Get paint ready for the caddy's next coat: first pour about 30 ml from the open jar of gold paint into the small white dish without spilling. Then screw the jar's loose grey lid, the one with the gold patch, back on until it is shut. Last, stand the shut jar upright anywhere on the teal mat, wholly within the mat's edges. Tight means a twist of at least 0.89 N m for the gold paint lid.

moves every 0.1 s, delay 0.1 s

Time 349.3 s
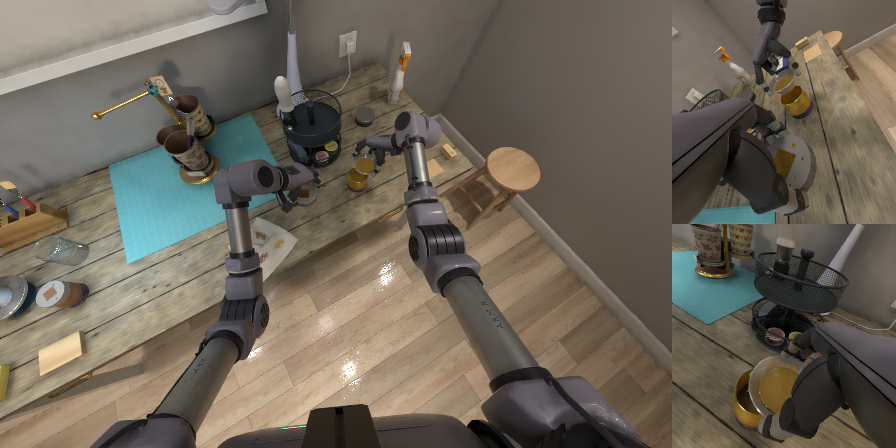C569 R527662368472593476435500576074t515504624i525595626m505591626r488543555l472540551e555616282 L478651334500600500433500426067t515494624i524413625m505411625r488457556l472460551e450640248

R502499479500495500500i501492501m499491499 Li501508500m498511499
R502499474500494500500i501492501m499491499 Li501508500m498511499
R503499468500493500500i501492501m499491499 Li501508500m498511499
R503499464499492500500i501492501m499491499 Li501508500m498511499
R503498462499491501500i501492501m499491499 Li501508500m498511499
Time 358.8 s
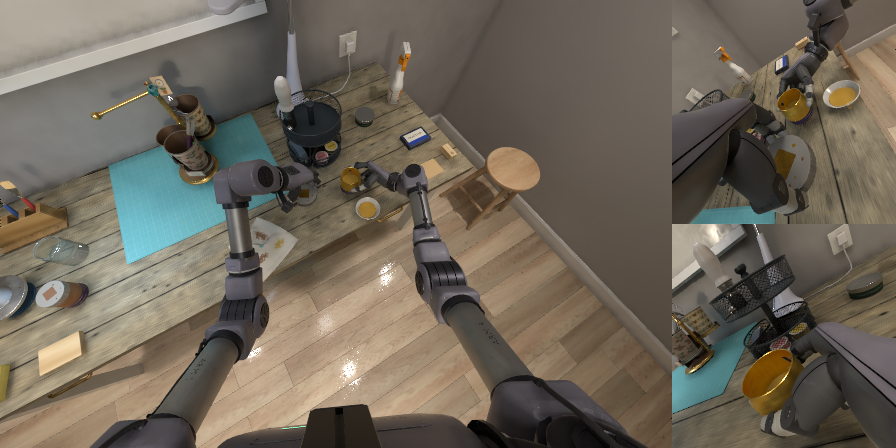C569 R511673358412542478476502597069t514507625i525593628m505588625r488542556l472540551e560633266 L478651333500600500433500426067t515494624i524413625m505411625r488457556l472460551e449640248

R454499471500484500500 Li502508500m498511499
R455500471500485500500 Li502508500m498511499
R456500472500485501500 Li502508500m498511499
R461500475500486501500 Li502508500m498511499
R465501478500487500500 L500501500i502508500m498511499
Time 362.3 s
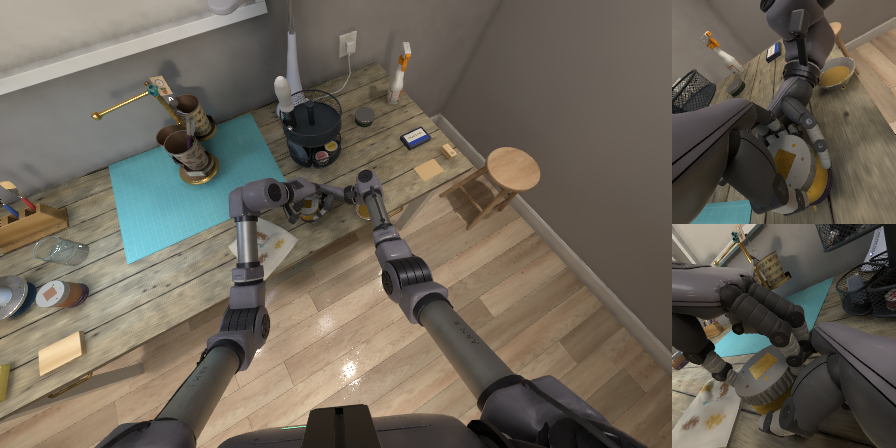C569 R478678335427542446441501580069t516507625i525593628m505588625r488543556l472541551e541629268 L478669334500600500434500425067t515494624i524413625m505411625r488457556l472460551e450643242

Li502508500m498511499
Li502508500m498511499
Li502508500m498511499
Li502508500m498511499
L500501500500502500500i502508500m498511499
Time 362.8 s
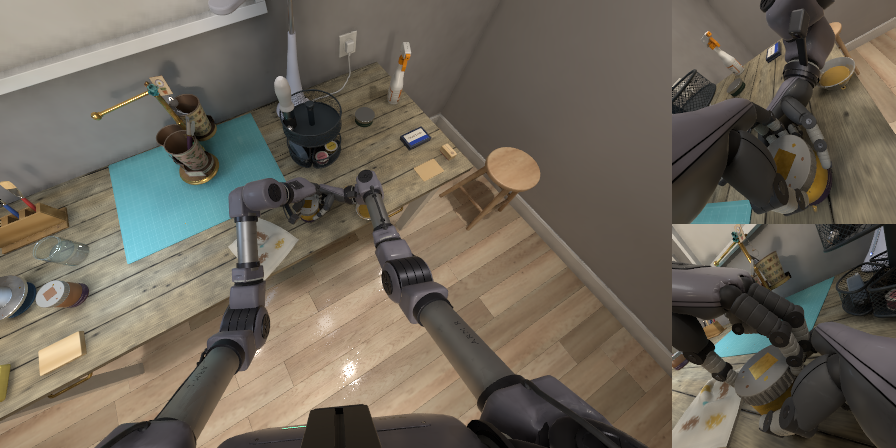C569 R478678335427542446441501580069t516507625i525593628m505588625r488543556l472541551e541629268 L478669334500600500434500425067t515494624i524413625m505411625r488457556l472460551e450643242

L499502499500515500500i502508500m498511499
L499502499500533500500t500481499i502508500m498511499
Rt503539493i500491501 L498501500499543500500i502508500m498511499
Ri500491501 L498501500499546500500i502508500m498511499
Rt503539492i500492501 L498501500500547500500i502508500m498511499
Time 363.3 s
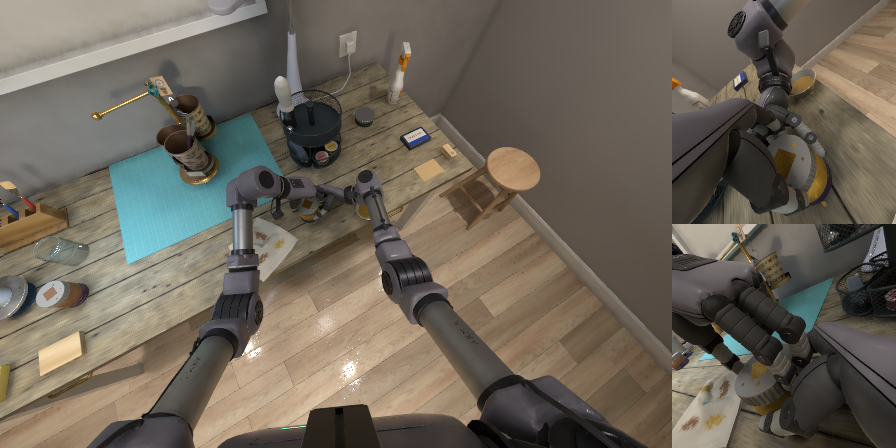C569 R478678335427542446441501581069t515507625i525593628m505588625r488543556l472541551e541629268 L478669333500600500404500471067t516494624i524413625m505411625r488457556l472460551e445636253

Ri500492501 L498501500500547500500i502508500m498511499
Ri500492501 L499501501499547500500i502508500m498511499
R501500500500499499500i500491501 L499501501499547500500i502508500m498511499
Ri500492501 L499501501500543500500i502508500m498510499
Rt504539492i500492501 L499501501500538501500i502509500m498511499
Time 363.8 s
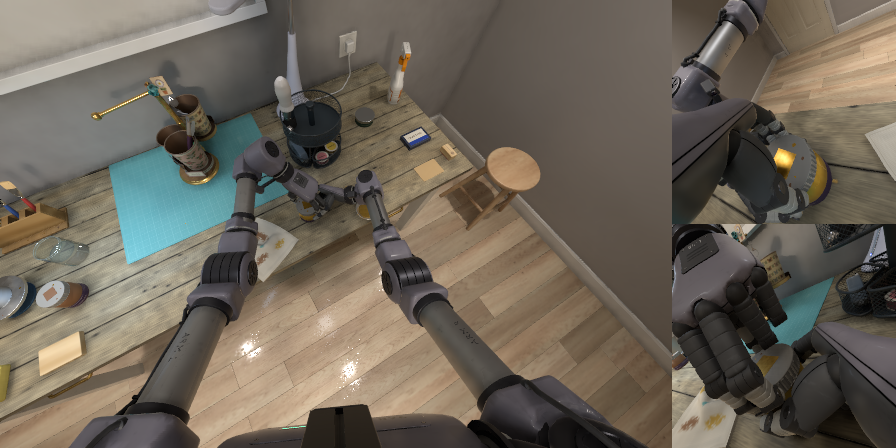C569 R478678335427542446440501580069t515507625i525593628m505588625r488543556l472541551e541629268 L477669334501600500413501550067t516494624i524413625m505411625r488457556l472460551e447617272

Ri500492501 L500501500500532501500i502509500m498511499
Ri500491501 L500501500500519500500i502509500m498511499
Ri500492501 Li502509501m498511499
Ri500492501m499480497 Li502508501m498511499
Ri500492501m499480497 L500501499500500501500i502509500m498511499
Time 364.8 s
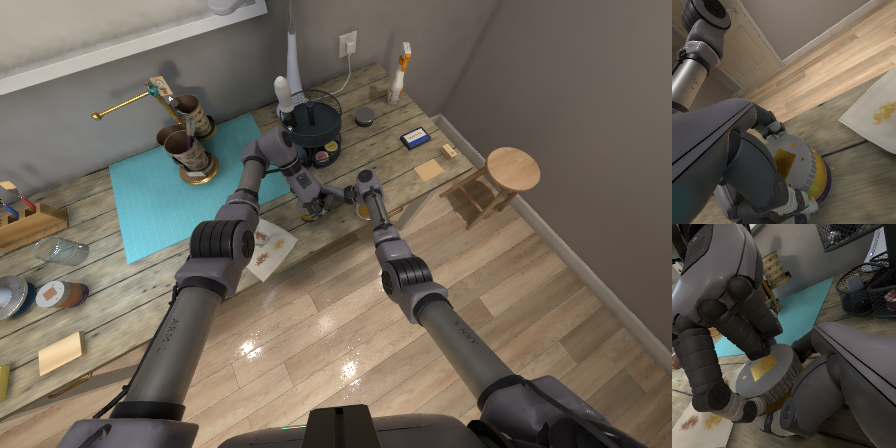C569 R479678335427542446440501580069t515507625i525593628m505588625r488543556l472541551e541629268 L477669334500600499432501574067t515494624i524413626m505411625r488457556l472460551e449603280

Ri500492501m499480497 Lt500495500i500502500m499503500
Ri501492501m499480497 Lt500501500i500499500m500499500
Ri501492501m499480496
Rt505539492i501492501m499480496 Li500499500m500499500
Ri501492501m499480496 Lt500501500i500499500m500499500
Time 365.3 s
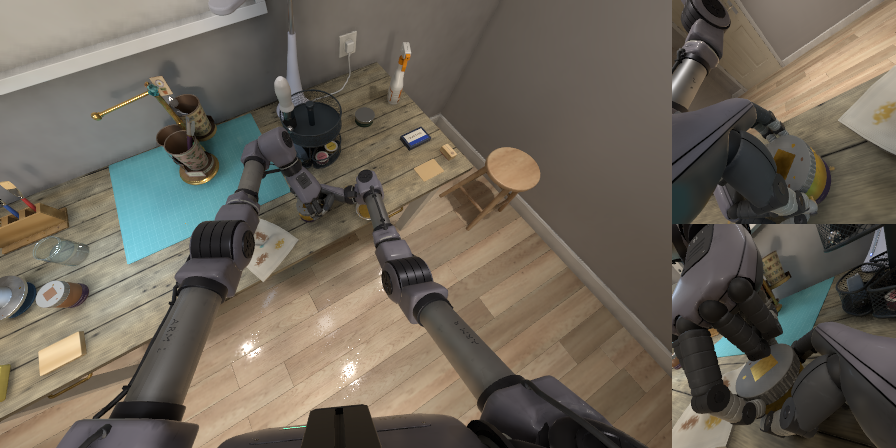C569 R479678335427542445440501580069t515507625i525593628m505589625r488543556l472541551e541629268 L477670334500600499432500573071t515496624i524411625m505409625r488457556l472460551e449604280

Ri501492501m499480497 Lt500503500i500496500m500497500
Ri501492501m499480497 Lt500506500i501494500m500494500r500501503l500501503
Rt504539492i501492501m499480497 Lm500496500r500501505l500501504
Ri501492501m499480496 Lt500503500r500501505l500501504
Ri501492501m499480496 L500500500500497500500m500501500r500501505l500501505
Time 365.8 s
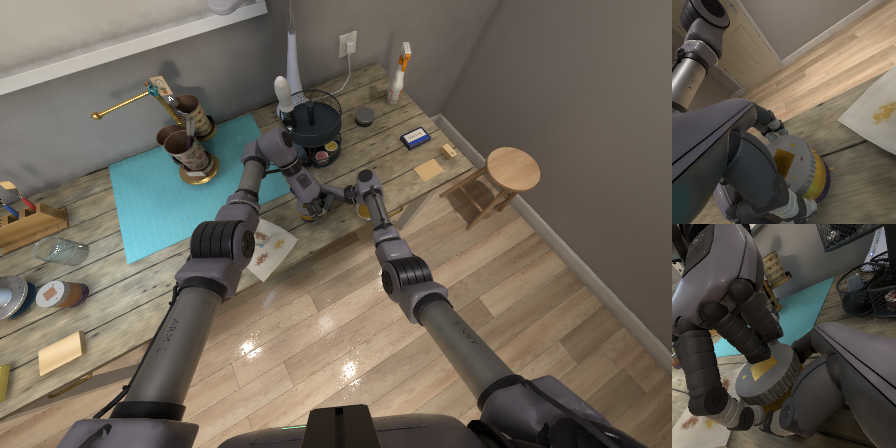C569 R479678335428542445440501580069t515507625i525593628m505588625r488543556l472541551e541629268 L477670334500600499432500573082t515502624i525405625m505404625r488458560l473461555e449604280

Ri501492501m499480496 L501500500500485500500r500501505
Ri501492501m499480497 L501500499500472500500r500501504l500501504
Ri501492501m499480497 L501501498500466500500r500501503
Ri501492501m499480497 L501501499500458500500
Ri501492501m499480496 L501501499500449500500
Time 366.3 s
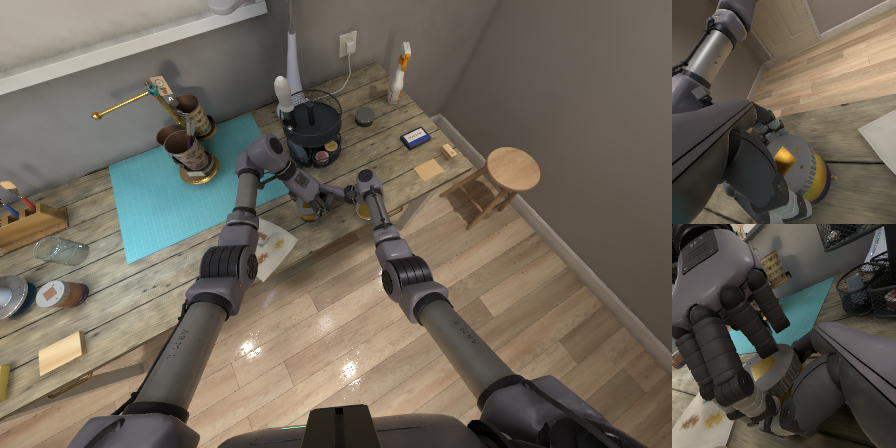C569 R479678335428542445440501580069t515507625i525593628m505588626r488543556l472541551e542629268 L477669334499600499406500533081t515502624i525405625m505406625r489460566l473462560e446622268

Ri501492501m499480496 L502501498500443500500m500499500
Ri501492501m499480496 L502501499501443500500
Ri501492501m499480496 L503501501501442500500
Ri501492501m499480497 L503500501501444500500
Ri501492501m499480497 L501499501501461500500
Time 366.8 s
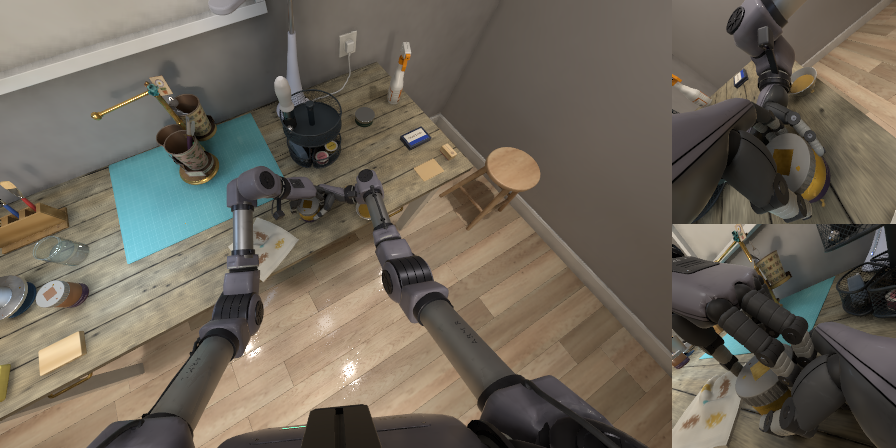C569 R479678335428542445440501580069t515507625i525593628m505588625r488543556l472541551e541629268 L478670333499600499422499437082t515502624i525405625m505405625r489460566l473462560e448641245

Ri501492501m499480497 L501499501501482500500
Ri501492501m499480496
Ri501492501m499480496
Ri501492501m499480496
Ri501492501m499480497
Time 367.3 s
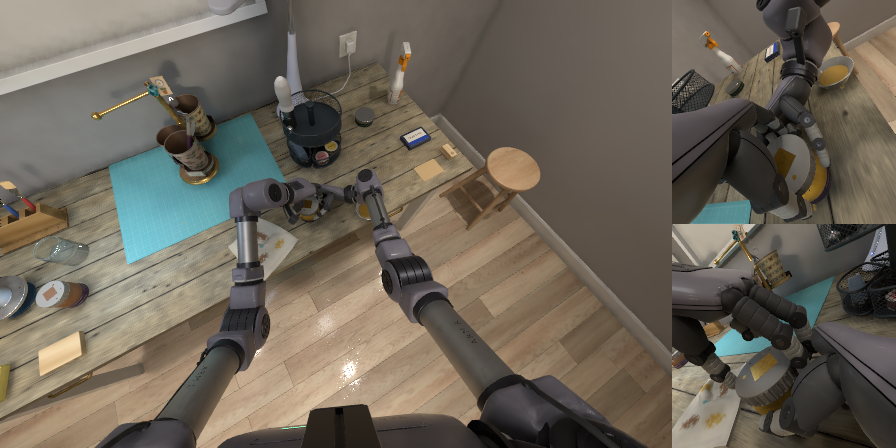C569 R479678335428542445440501580069t515507625i525593628m505588625r488543556l472541551e541629268 L478669333500600500433499426081t515502624i525405625m505406625r489460566l473462560e450643242

Ri501492501m499480497
Ri501492501m499480497 Lt500499500i500501500m500501500
Ri501492501m499480496 Lt500495500i500504500m500505500
Ri501492501m499480496 Li500505500m500505500
Ri501492501m499480496 Lt500495500i500505500m500505500
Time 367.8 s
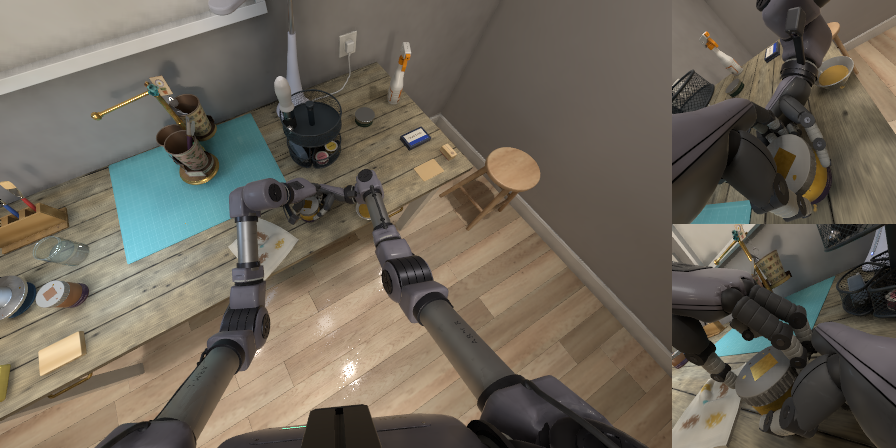C569 R479678335428542445440501580069t515507625i525593628m505588626r488543556l472541551e541629268 L478669334500600500433500426074t515498624i525409625m505409625r489460566l473462560e450643242

Ri501492501m499480497 Lt500495500i500505500m500505500
Ri501492501m499480497 Lt500495500i500505500m500501500
Ri501492501m499480497 Lt501489500i500504500m500505500r500500499l500500499
Ri501492500m499480496 Lt501475499i499511500m500512499r500500497l500500497
Ri501492500m499480496 L499501499500502500500t502463495i499517499m500519497
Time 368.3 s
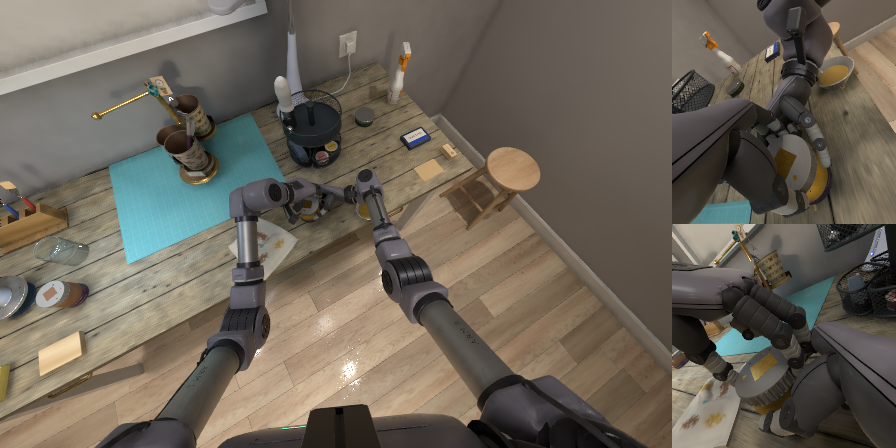C569 R479678335428542445440501580069t515507625i525593628m505588626r488543556l472541551e541629268 L478669334500600500433500426068t515494624i524412625m505411625r489460565l473462559e450643242

Ri501492500m499480496 L499501499500519500500t502467495m500517497r500500497
Ri501493501m499480497 L499501499499541500500i499517499m500518497r500500497l500500498
Ri501493501m499480497 L498501500499553500500t502471496i499516499m500517497l500500498
Ri501493501m499480497 L498501501499558499500t501474497i499514499m500515498r500500497l500500498
Ri501493500m499480496 L498501500499557499500t501483499i499509500m500510499r500499497l500500498
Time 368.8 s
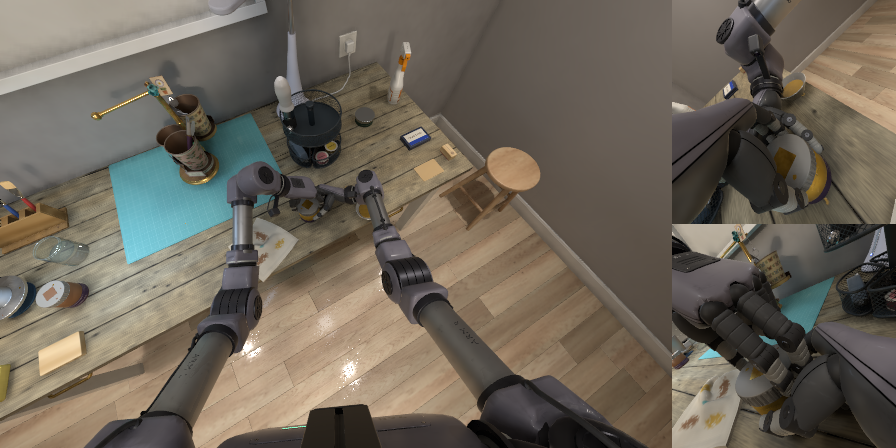C569 R479678335427542446440501580069t516507625i525593628m505588626r488543556l472541551e541629268 L478670333499600500401499486066t515493625i524413625m505411625r489460560l473462555e445633257

Ri501492501m499480496 L498501500500557499500t500486499i500507500m500508499l500499498
Ri501492501m499480496 L499501500500550500500r500499497l500499498
R500500500i501492501m499480497 L499501500499540500500t500485499i499508500m500510499l500499498
Ri501492501m499480497 L499501501499535500500
Ri501492501m499480497 L499500500500528500500t500483499r500499499l500499498
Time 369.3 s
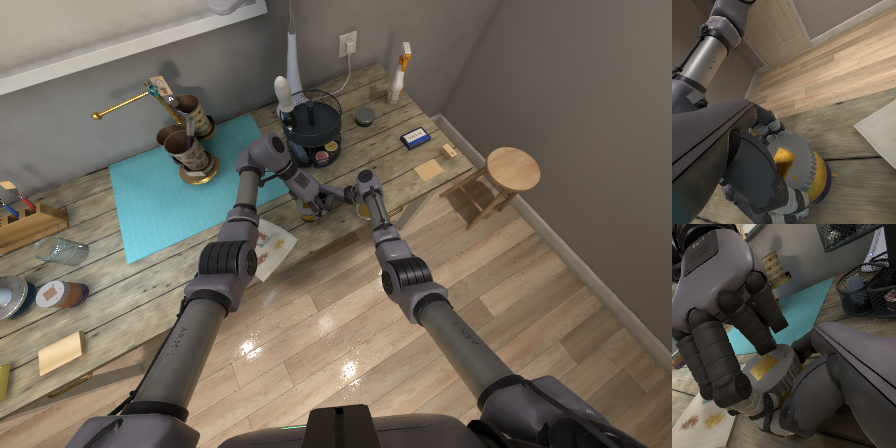C569 R479678335427542446440501580069t516507625i525593628m505589626r488543556l472541551e541629268 L477670334500600499423501564067t515494624i524412625m505411625r488459556l473461552e448610277

Ri501492501m499480496 L500500499500516500500
Ri501492501m499480496
Ri501493501m499480496
Ri501493501m499480497
Ri501493501m499480497
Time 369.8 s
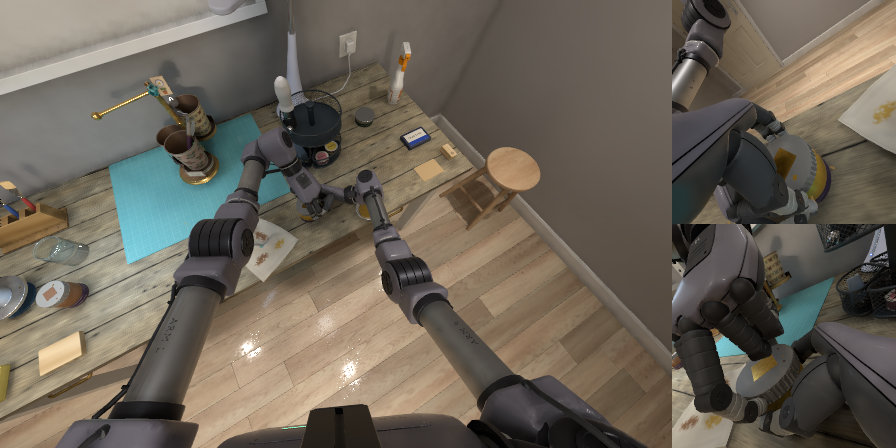C569 R479678335427542446440501580069t516507625i525593628m505588626r488543556l472541551e541629268 L477670334500600499432501574067t515494624i524413625m505412625r488458556l472460551e448603281

Ri501493501m499480497
Ri501493501m499480497
Ri501493501m499480497 Lt500489500i500505500m500506500
Rt503539492i501493500m499480496 Lt500497500i500502500m500502500
Ri501493501m499480496 Lt500501500i500499500m500499500
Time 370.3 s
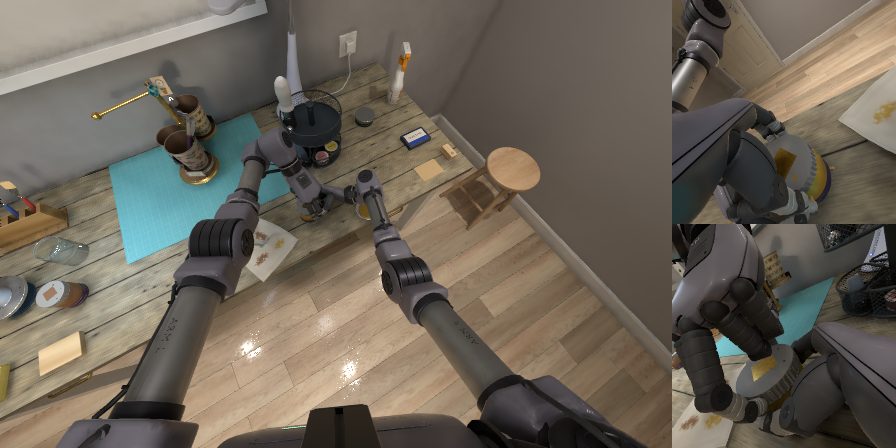C569 R479678335427542446440501580069t516507625i525593628m505589626r488543556l472541551e541629268 L477670334500600499432501574068t515495624i524413625m505411625r488458556l472460551e448603281

Ri502493501m499480497
Ri502493501m499480497 Li500499500m500499500
Ri502493501m499480497 Lt500501500i500499500m500499500
Ri502493501m499480496 Lt500503500i500496500m500496500
Ri502493501m499479496 Lt500507500i501494500m500494500r500501503l500501503
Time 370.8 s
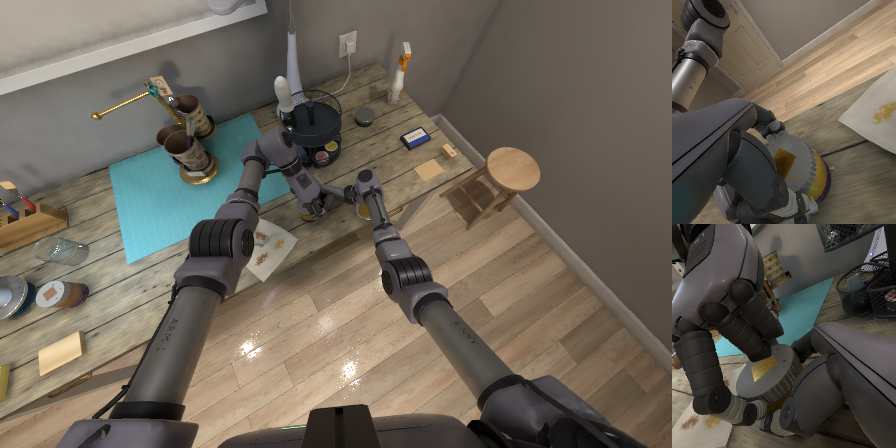C569 R479678335428542445440501580069t515507625i525594628m505589626r488543556l472541551e541629268 L477670334500600499432501574073t515498624i524411625m505409625r488458556l472460551e448603281

Ri502493501m499479496 Lt500505500r500502506l501502505
Ri502493501m499479497 Lt500502500m500498500r500502508l500502507
Ri502493501m499480497 L500500501500497500500
Ri502493501m499479496 L500500500500486501500m500501500r500500504l500500504
Ri502493501m499479496 L500500499500474501500
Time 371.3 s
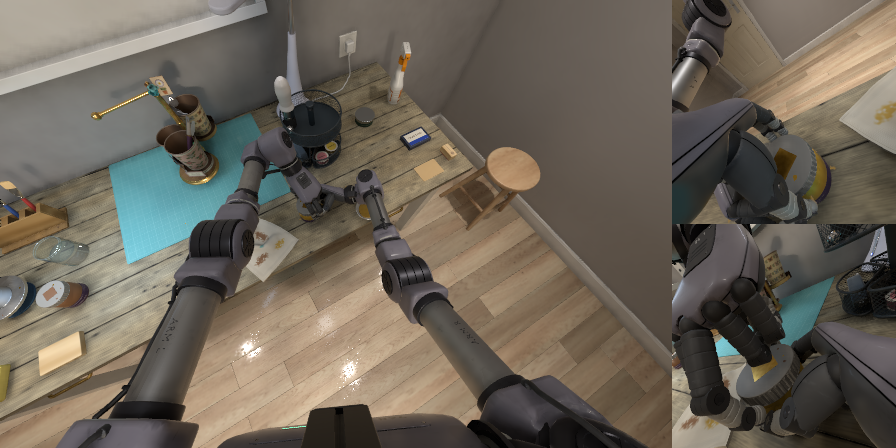C569 R479678335428542445440501580069t515507625i525594628m505589626r488543556l472541551e541629268 L477670334500600499427500568082t515502624i525406625m505405625r489460564l473463558e448607279

Ri502493501m499479496 L501501497500466500500r500500502
Ri502493501m499479496 L501501499501461500500
Ri502493501m499479496 L501501499500456500500
Ri502493501m499479496 L502501498500453500500
Ri502493500m499479496 L502500499500454500500
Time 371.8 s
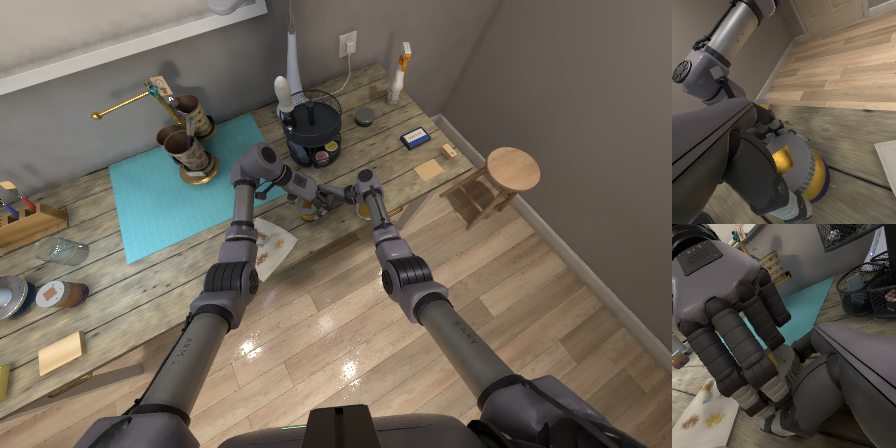C569 R479678335428542445440501580069t514507625i525594628m505589626r488543556l472541551e542629268 L477670333499600499400499503080t515502624i525407625m505406625r489460566l473462559e445630261

Rt505539492i502493501m499479496 L503501501501453500500i500498500
Ri502493501m499479496 L503501502501453500500m500498500
Ri502493500m499479496 L502500500501453500500m500499500
Ri502493500m499479496 L501499500501460500500
Ri502493500m499480496 L501500500501479500500
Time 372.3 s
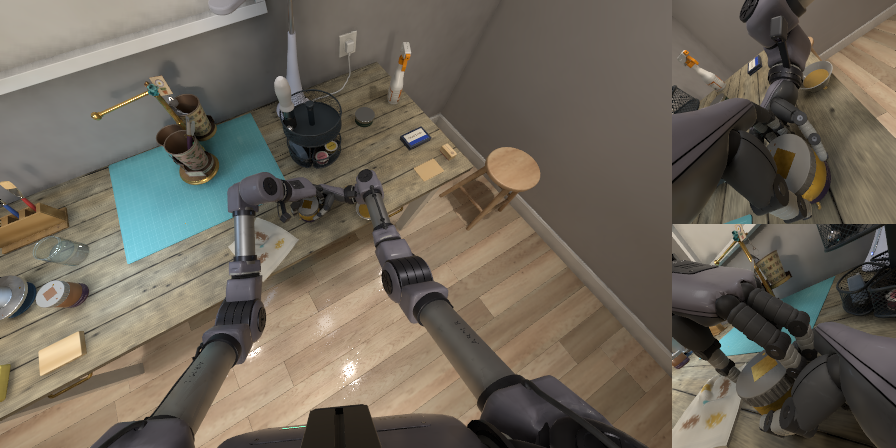C569 R479678335428542445440501580069t515507625i525594628m505589626r488543556l472541551e541629268 L478670333500600499429499429082t515502624i525405625m505405625r489460566l473462559e449642243

Ri502493500m499479496 L500500501
Ri502493501m499479497 L499500501500499500500
Ri502493501m499480497
Ri502493500m499480496
Ri502493501m499479496
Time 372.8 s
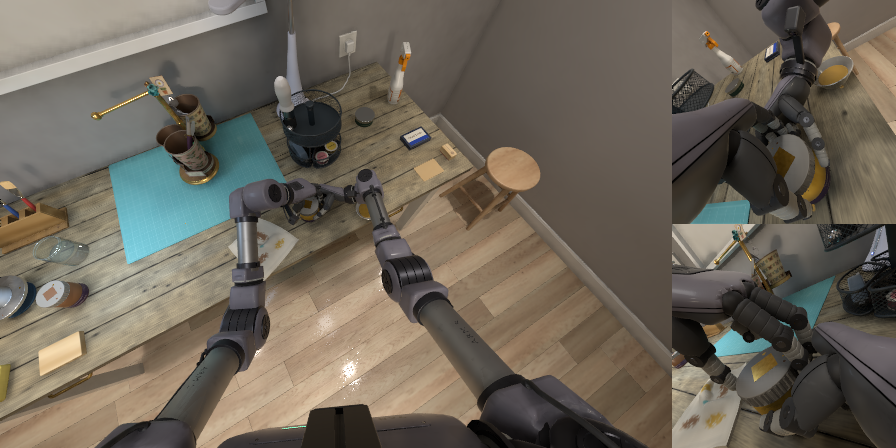C569 R479678335428542445440501580069t515507625i525594628m505589626r488543556l472541551e541629268 L478670333500600500433500426082t515502624i525405625m505405625r489460566l473462559e450643242

Ri502493501m499479496
Ri502493501m499479497
Ri502493501m499480497 Lt500497500i500501500m500501500
Ri502493500m499479496 Lt500494500i500504500m500505500
Ri502493501m499479496 Lt500493500i500505500
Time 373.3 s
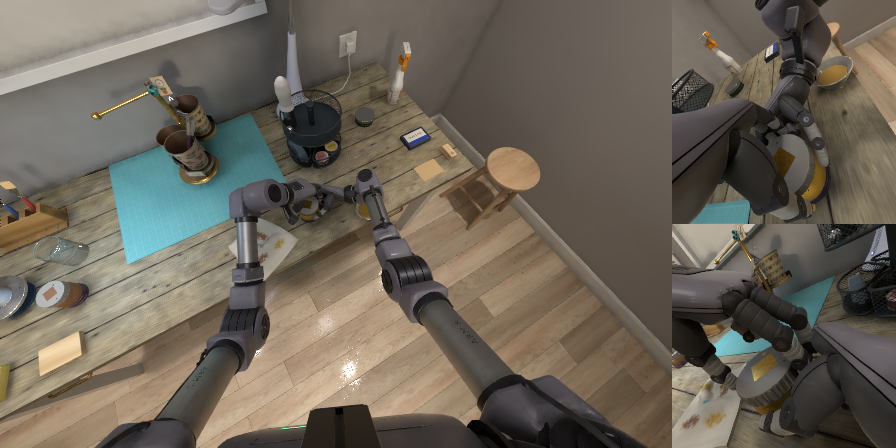C569 R479678335428542445440501580069t515507625i525594628m505589626r488543556l472541551e541629268 L478670333500600500433500426078t515499624i525406625m505406625r489460566l473462559e450643242

Ri502493501m499479496 Lt500493500i500505500m500505500
Ri502493500m499479496 L500500500i500505500m500505500
Ri502493500m499479496 Lt500499500i500505500m500501500
Ri502493500m499479496 Lt501488500m500505500r500500499l500500499
Ri502493500m499479496 Lt501473498i499511500m500512499r500500497l500500498
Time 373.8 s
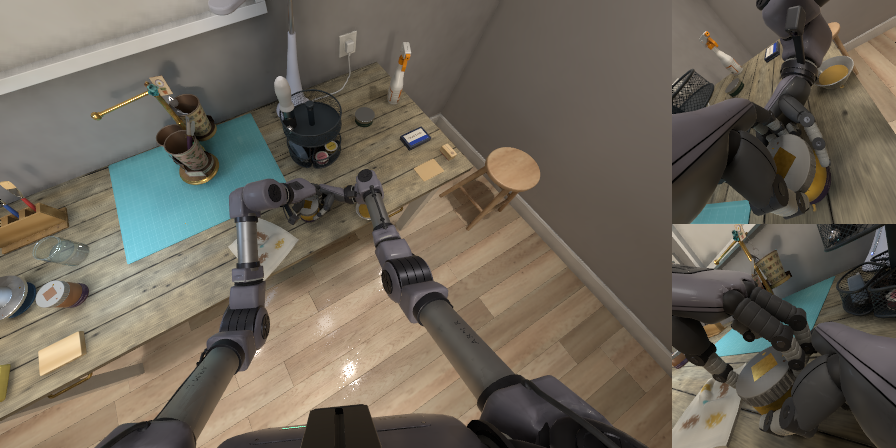C569 R479678335428542445440501580069t516507625i525594628m505589626r488543556l472541551e541629268 L478670333500600500433500426070t515496624i524411625m505409625r489460566l473462559e450643242

Ri502493500m499480496 L500500500500501500500t502461494i499517499m500518497l500500497
Ri502493500m499479496 L500500500500516500500t502465495i499516500m500517498r500500497
Ri502493501m499479497 L499501500500539500500t502467495r500500497l500500498
Ri502493501m499479497 L498501501500553500500t502471496i499515500m500515498l500500498
Ri502493501m499480497 L498501501499557499500t501474497i499513500m500514499r500500497l500500498
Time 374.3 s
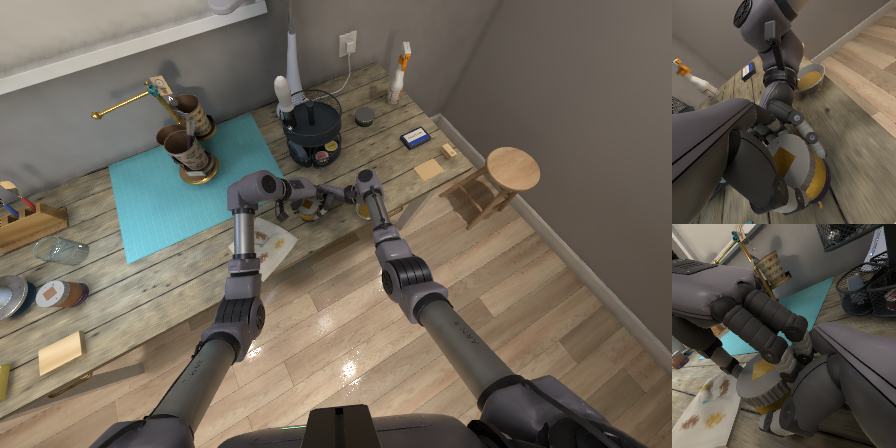C569 R479678335427542446440501580069t516507625i525594628m505589626r488543556l472541551e541629268 L478670333499600500407499462068t515493624i524412626m505410625r489460561l473462556e446638251

Ri502493500m499479496 L498501500499558499500t500476498i499512500m500513499r500500497l500500498
Ri502493500m499479496 L498501500500558499500t500477498i499511500m500512499l500499498
Ri502493501m499479496 L499501500500550500500t499478498m500511499r500499497l500499498
Ri502493500m499479496 L500500500499542500500l500499498
Ri502493501m499479497 L500501500499535500500m500512499
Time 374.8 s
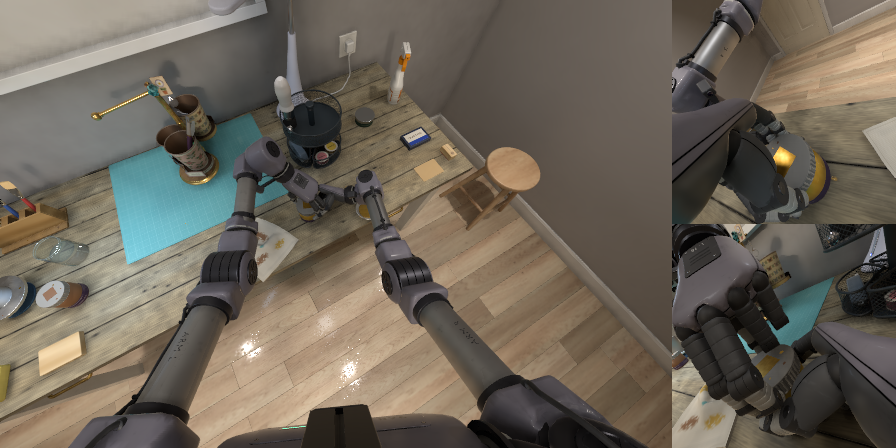C569 R479678335427542446441501580069t516507625i525594628m505589626r488543556l472541551e541629268 L477670334500600500414500552068t515494624i524411626m505410625r488459557l473461552e447616273

Ri502493500m499479496 L500501500500530500500t500476498r500499499l500499499
Ri502493500m499479496 L501500499500519500500
Ri502493500m499479496
Ri502493500m499480496 Lt500474498i499512500m500513499r500499499l500499499
Ri502493501m499480497 Lt500473497
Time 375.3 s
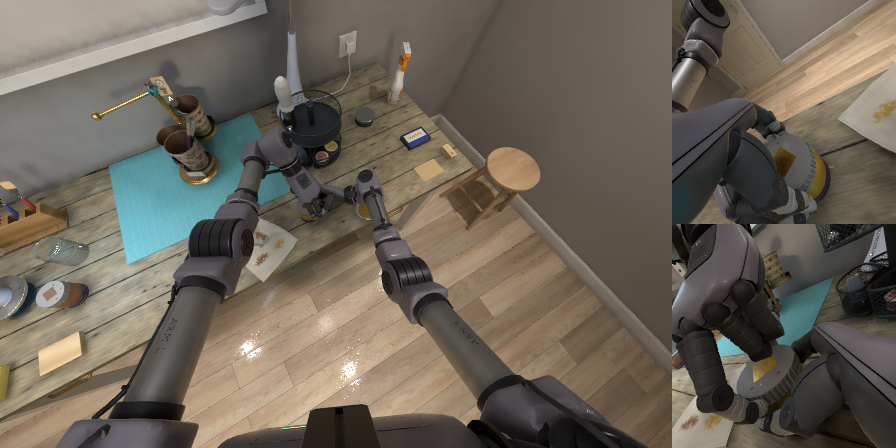C569 R479678335427542446440501580069t516507625i525594628m505589626r488543556l472541551e541629268 L477670334500600500432500573068t515494624i524412626m505410625r488458556l472460551e448603281

Ri502493501m499480497 Lt500472497i499513500r500499500
Ri502493501m499480497 Lt501471496m500514498
Ri502493500m499479496
Ri502493500m499479496 Lt500479499i500509500m500510499
Ri502493500m499480496 Lt500494500i500503500m500503500
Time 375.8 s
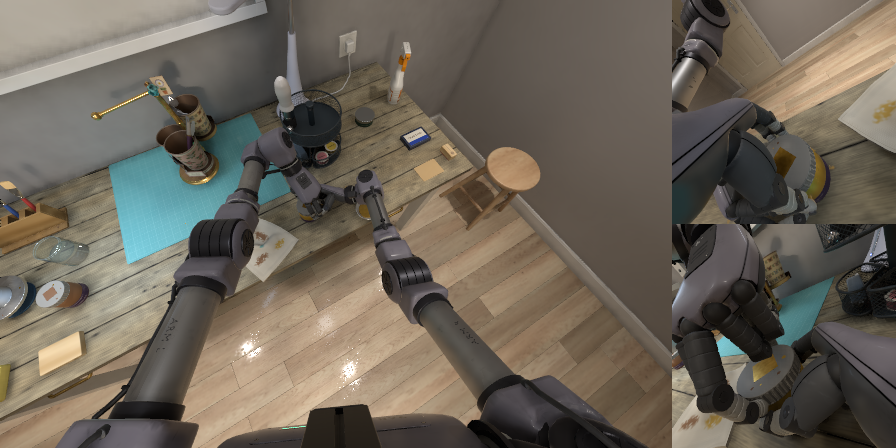C569 R479678335427542446440501580069t516507625i525594628m505589626r488543556l472541551e541629268 L477670334500600500432500573068t515494624i524412626m505410625r488457556l472460551e448603281

Ri502493501m499480497 Lt500501500i500499500m500499500
Ri502493501m499480497
Ri502493501m499479497 Lt499500500i500499500m500499500
Ri502493500m499479496 Lt499500500i500499500m500499500
Ri502493500m499479496 Lt500502500i500496500m500496500
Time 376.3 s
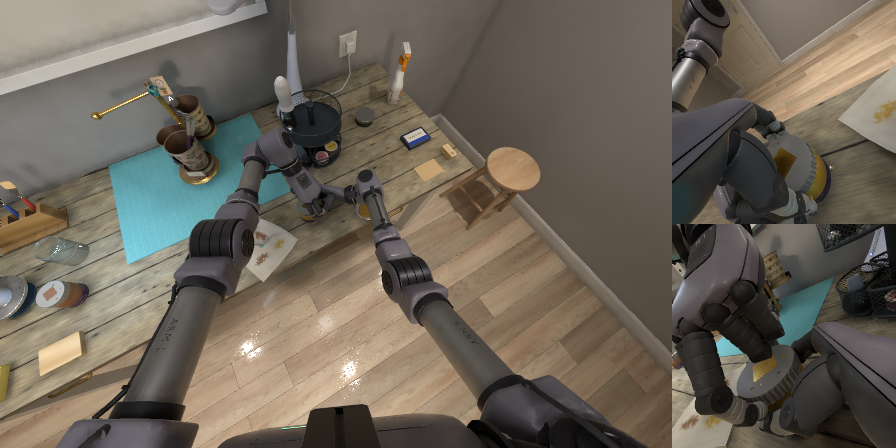C569 R479678335428542445440501580069t516507625i525594628m505589626r488543556l472541551e541629268 L477670334500600499432501573072t515497624i524411626m505409625r488457556l472460551e448603281

Ri502493500m499479496 Lt500506500i501494500m500495500r500502503l500501503
Rt503539492i502493500m499479496 Li500496500r500501505l500501504
Ri502493500m499479496 Lt500503500r500501505l500501504
Ri502494500m499479496 L499500500500497500500m500501500r500501506l500501505
Ri503494500m499479496 L500500500500486501500t500499500m500501500
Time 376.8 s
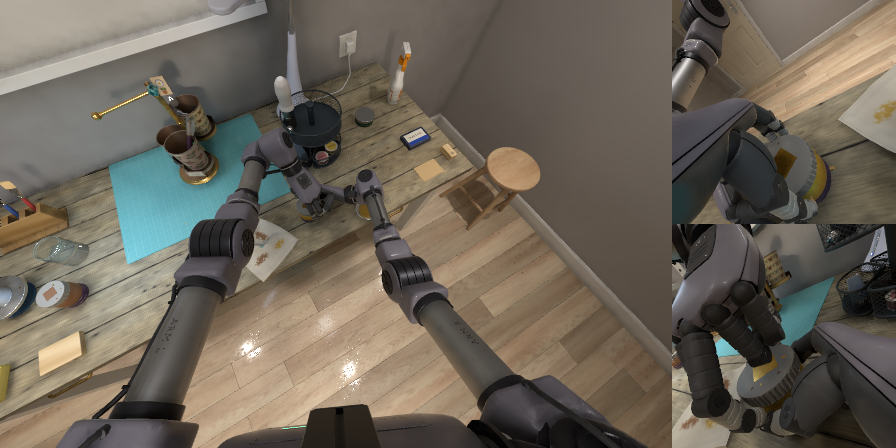C569 R479678335428542445440501580069t515507625i525594628m505589626r488543556l472541551e541629268 L477670334500600500431500573083t515503624i525406626m505404625r488459562l473461555e448604280

Ri503494500m499479496 L500501499500475501500t500499500r500501504l500501504
Ri503494500m499479496 L501501498500469500500l500501502
Ri503493501m499479497 L501501499500462500500t500499500
Ri503493501m499479497 L502501499500453500500
Rt505539492i502494500m499479496 L502502499500446500500
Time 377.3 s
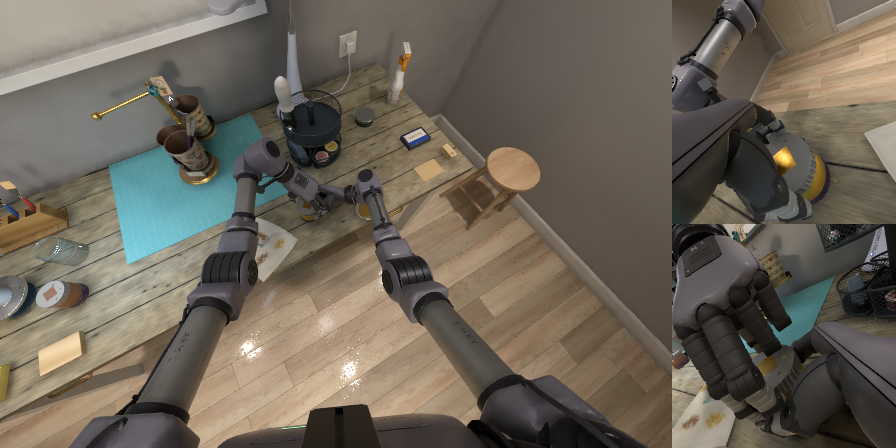C569 R479678335428542445440501580069t514508624i525594628m505589626r488543556l472541551e542629268 L477670333499600499402499520080t515501624i525406626m505406625r489460566l473462559e445626265

Ri502494501m499479496 L502501499501442500500m500498500
Ri502493501m498479496 L503501501501442500500i500497499
Ri502493501m498479496 L503501501501441500500
Ri502493501m498479496 L502500501501455500500m500501500
Ri502493500m498479496 L501499501501477500500m500501500
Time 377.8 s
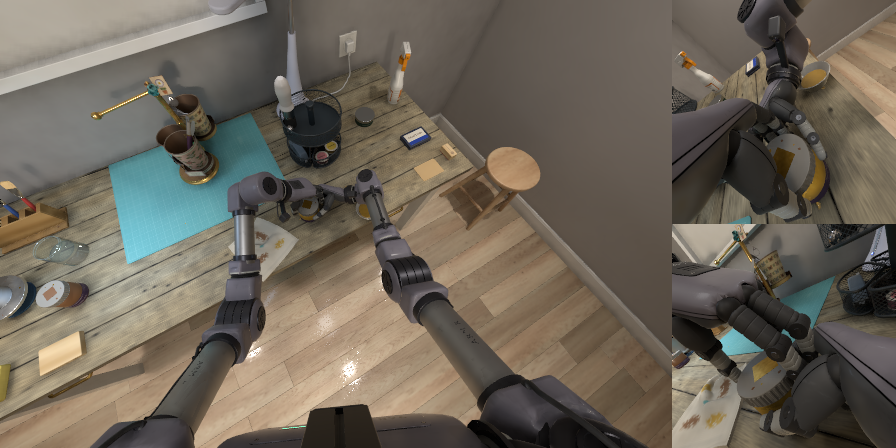C569 R479678335428542445440501580069t515508625i525594628m505589626r488543556l472541551e541629268 L478670333500600499429499430081t515501624i525405625m505405625r489460566l473462559e449642243

Ri502493501m498479496
Ri502493501m498479496
Ri502493501m498479496
Ri502493501m498479496
Ri502493501m498479496
